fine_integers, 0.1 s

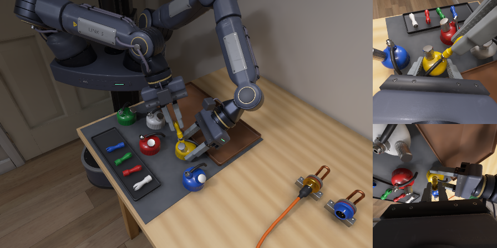R 524 304 83, 33 37 -87, -19 93 32, 14. L 552 336 20, 22 -67 -70, -95 -31 0, 59. Camera 986 299 545, -71 5 -70, -1 100 8
52406,30374,8331,-1850,27166,5060,1435,55248,33622,2038,20585,-14999,8615,5904

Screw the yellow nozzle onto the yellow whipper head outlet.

52361,30437,8236,5002,27541,6381,34,55268,33609,2019,20621,-14978,8614,4910
